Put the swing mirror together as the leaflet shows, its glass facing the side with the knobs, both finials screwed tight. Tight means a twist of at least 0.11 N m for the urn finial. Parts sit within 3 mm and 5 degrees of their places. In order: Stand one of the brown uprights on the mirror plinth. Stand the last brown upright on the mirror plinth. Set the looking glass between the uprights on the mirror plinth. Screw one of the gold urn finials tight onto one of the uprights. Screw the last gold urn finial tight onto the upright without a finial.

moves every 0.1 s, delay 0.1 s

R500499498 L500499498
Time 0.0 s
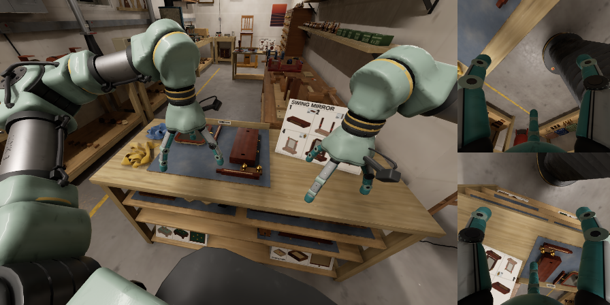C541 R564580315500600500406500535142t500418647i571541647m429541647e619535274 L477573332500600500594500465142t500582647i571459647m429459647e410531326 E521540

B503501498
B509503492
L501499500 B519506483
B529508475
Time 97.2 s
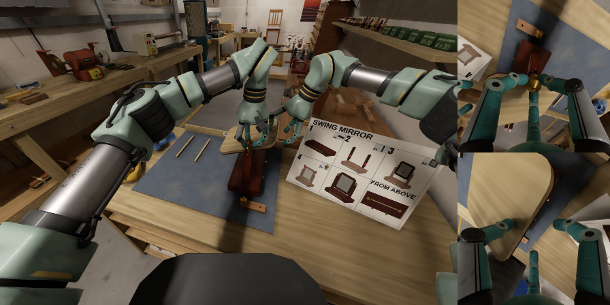C542 R551588375470595508592531476073t500455646i538522646m461523646e603533308 L519583354499600500411500455021t500517646i515490646m483490646e460540320 E500541

L498499499500566499500
Rt500501500 L499498498500567499500i483509491m519512489
L499498499500567500500
L499499498500567500500
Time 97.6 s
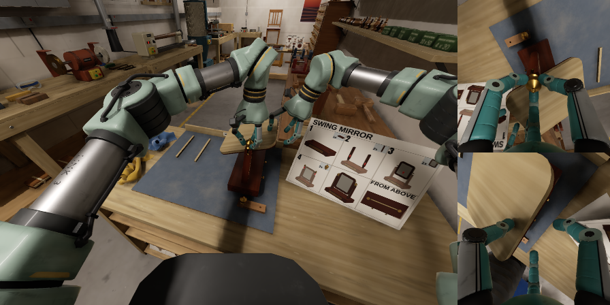C542 R551588375470595508592531475073t500455647i538522646m461523646e603533308 L519583354500600500403500523021t500517646i515490646m483490646e459537319 E500541

L499499498500566500500e503495498
L499499498500566500500
L499498498500567499500
L499498498500567499500
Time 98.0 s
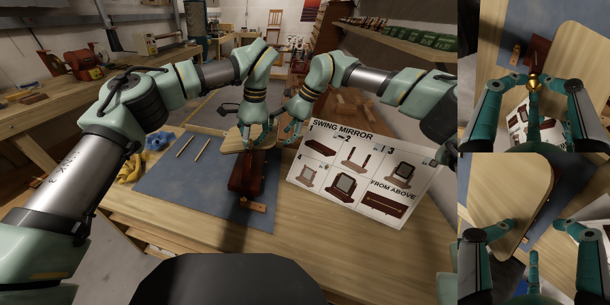C542 R551588375470595508592531476073t500456647i538522646m461523646e603533308 L519583354499600500449500586021t500517646i515490646m483490646e459533318 E500541

L499498498500567499500
L499499498500567500500
L499498498500567500500
L499498498500567500500i484510491m519511489
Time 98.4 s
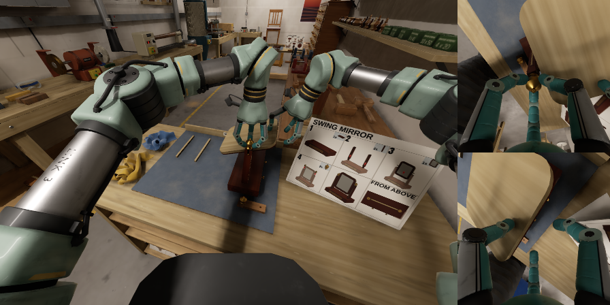C542 R551588375470595508592531476073t500456647i538522646m461523646e603533308 L519583354499600500536500593021t500517646i515490646m483490646e459530317 E500541

Rt500500499 L499498498500566499500
Rt500500499 L499498498500566499500e503499500
Rt500499500 L498498498500567499500
Rt500500501 L498498498500567499500
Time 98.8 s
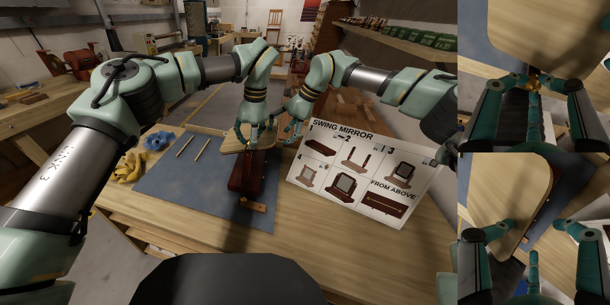C542 R551588375470595508592531476074t500455646i538522646m461523646e603533308 L519583354499600500592501539021t500518646i515490646m483490646e459528317 E500541

L498498498500567499500
L499498498500567500500
Rt500502500 L499498498501567500500
L499498498501567500500
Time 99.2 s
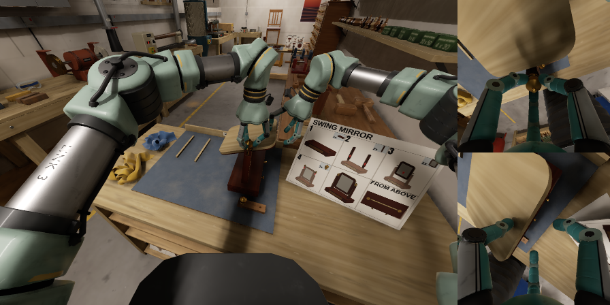C542 R551588375470595508592531476074t500454647i538522646m461523646e603533308 L519583354500600500595500469021t500517646i515490646m483490646e459527316 E500541

L498498498500566499500
L498498499500566499500
L499498499500566500500
Rt500501499 L499498498500557500500
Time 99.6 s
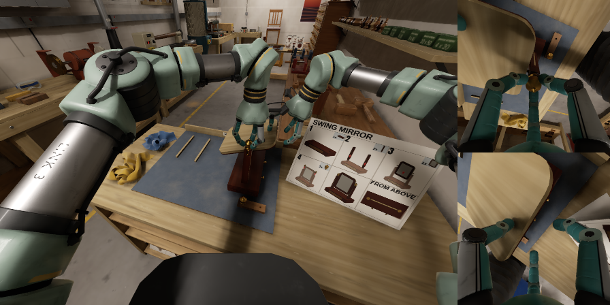C542 R551588375470595508592531476073t500455647i538522646m461523646e603533308 L519583354500600500535500406021t500517646i515490646m483490646e459525316 E500541

L499498498500536500500
hold
hold
hold
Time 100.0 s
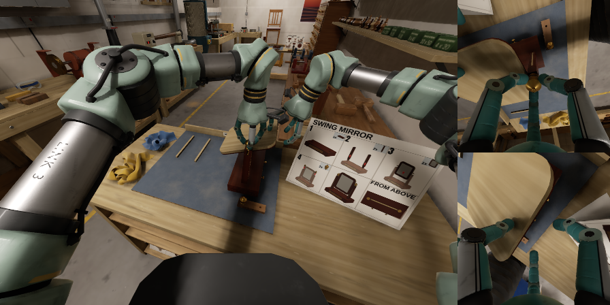C542 R551588375470595508592531475073t500455646i538522646m461523646e603533308 L519583354500600500494500400021t500517646i515490646m483490646e459524315 E500541

Rt500501500 L499498498500499500500t500489495i487508493m516509492
L499499498500497500500t500496498i495503497m506504497
L499499498500494500500t500501500i501500500m499500500
L499499498500488500500t500502500i501499500m498499500
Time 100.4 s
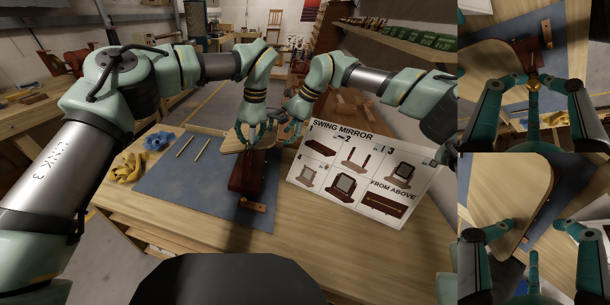C542 R551588375470595508592531475073t500455646i538522646m461523646e603533308 L519583354500600500497500400023t500519646i517490646m483490646e460524315 E500541

L499499498500472500500t500503500i502498500m497499500e502508502
Rt500501500 L499499498500454500500t500504500i503498500m497498500
Rt500501501 L498499499500441500500t500505500i505497500m496498500
L498499499500436500500t500504500
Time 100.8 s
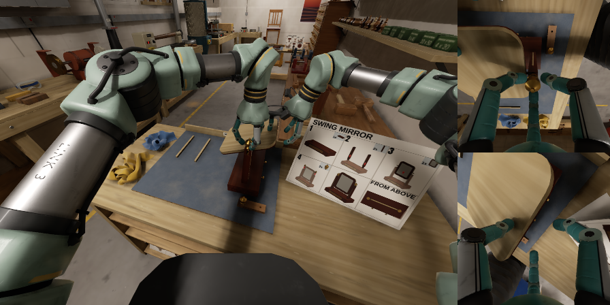C542 R551588375470595508592531475073t500455646i538522646m461523646e602533308 L519583354499600500542500409032t500523646i520488646m479488646e459525316 E500541

L498499498500435500500t500503500
L499499498500435500500
L499499498501435500500
L499499499501435500500
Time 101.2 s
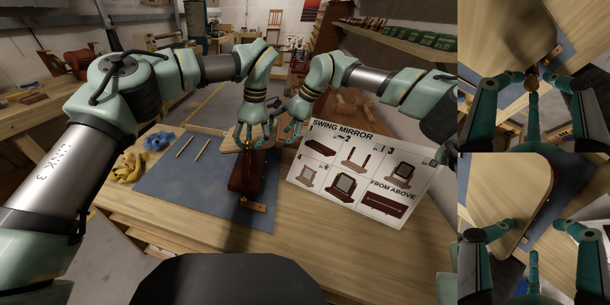C542 R551588375470595508592531476073t500455647i538522646m461523646e603533308 L519583355499600500594501465037t500526646i523487646m477487647e459526316 E500541

L499499498501435500500
L498499498500435499500e501510504
L498499498500435499500
Rt500501499 L498499498500435500500
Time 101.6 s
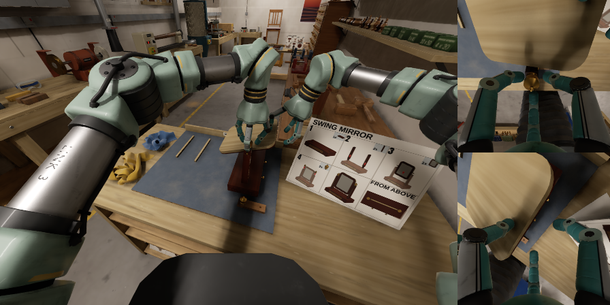C542 R551588375470595508592531476073t500455647i538522646m461523646e602533308 L519583354500600500591500542037t500526646i523486646m477487647e458529317 E500541

L499499499500435500500
L499499498500435500500
L499499498500435500500
L499499498500435500500
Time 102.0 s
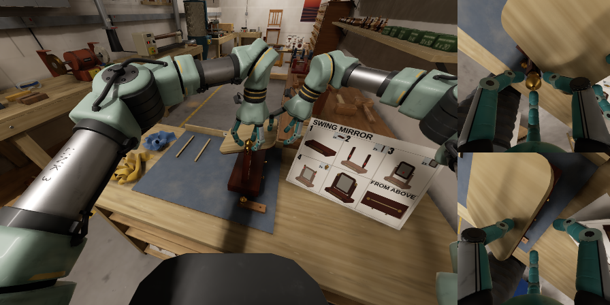C542 R551588375470595508592531475073t500455646i538522646m461523646e603533308 L519583354500600500535500594037t500526646i523486646m477487647e458530318 E500541

L499499499500435500500e504511502
L499499499500435500500
L498499499500435500500
L499499498500435500500
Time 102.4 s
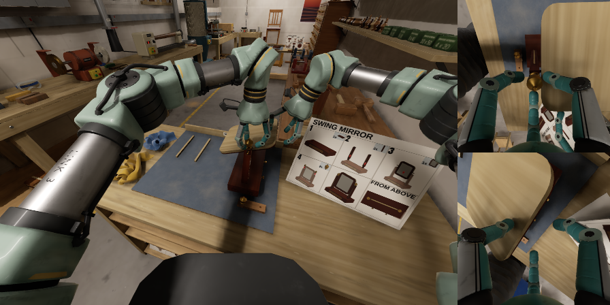C542 R551588375470595508592531475073t500455646i538522646m461523646e603533308 L519583355500600500468499595037t500526646i523486646m477487647e459532318 E500541

L499498498500435500500
L499499498500435500500
L499499498500435500500e503512502
L498499498500436500500
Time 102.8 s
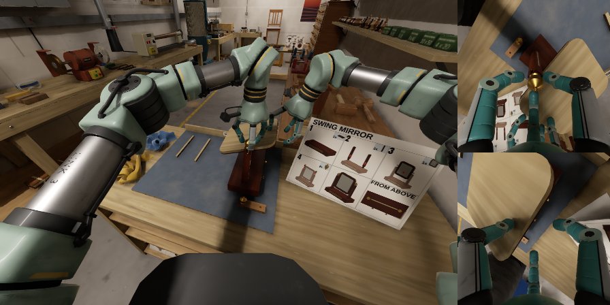C542 R551588375470595508592531476073t500455646i538522646m461523646e602533308 L519583354500600500406500535037t500526646i523486646m477487647e459536319 E500541

L499499499500436500500
Rt500500501 L498499499500435500500
L499499499500435500500
L499498498500438500500
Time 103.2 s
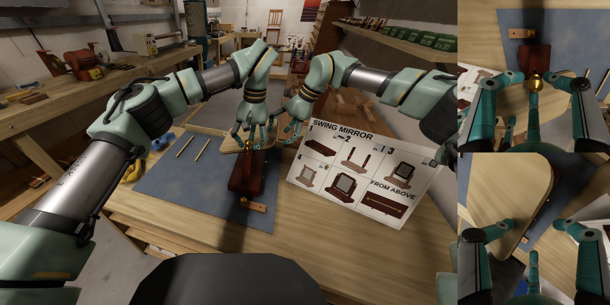C542 R551588375470595508592531475074t500455647i538522646m461523646e603533308 L519583355500600500405500468037t500526646i523486646m477487647e459539320 E500541

Rt500501500 L499499498500457500500
L498499498500478500500
hold
hold
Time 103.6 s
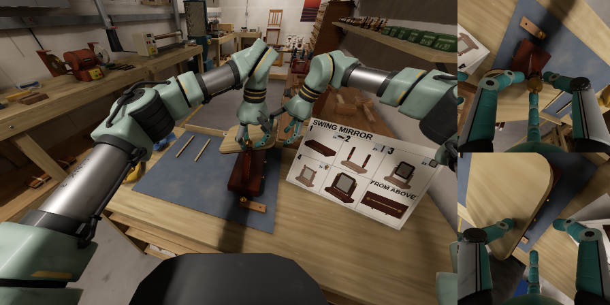C542 R551588375470595508592531475074t500454647i538522646m461523646e603533308 L519583354500600500431500428037t500526646i523486646m477487647e460541320 E500541

Rt500501499
Lt500496500i498502500m503502500
Rt500502499 L499499499500501500500t500495500i497502500m504502500e505504500
L499499499500502500500t500495500m504502500
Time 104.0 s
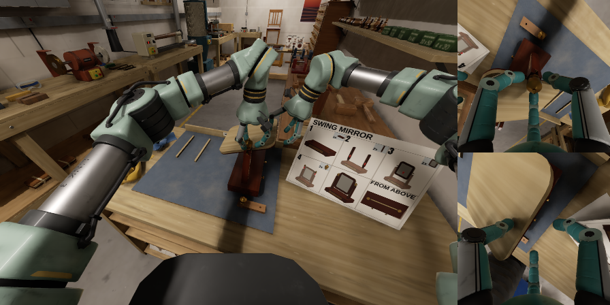C542 R551588375470595508592531476073t500455646i538522646m461523646e603533308 L519583354500600500431500428032t500523646i521488646m479488647e460541320 E500541

L499499498500504500500t500495500i497502500m504503500
Rt500501500 L499498498501509500500t500495500i497502500m504503500
L499498498501526500500t500495500i497502500m504503500
L499499498500545500500t500501500i497502501m500500499
